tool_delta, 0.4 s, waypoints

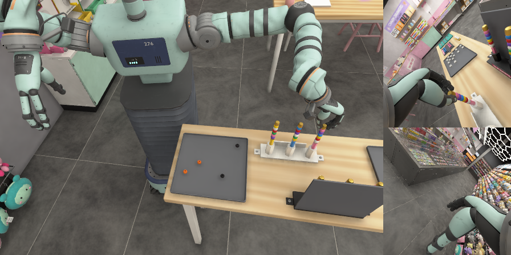R -324 342 347, 0 100 0, -3 0 -100, 81, tips 13 -10 103, 18 89 104, 3 90 105. L 352 604 459, 0 100 0, -100 0 3, 10, tips 13 -28 105, 20 -50 105, 5 -51 106. Base. Camera 1592, -7 78 62, 100 9 0

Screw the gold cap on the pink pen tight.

R501499500 L499499499500500479490t500489496i499505499m500505498 B500500500
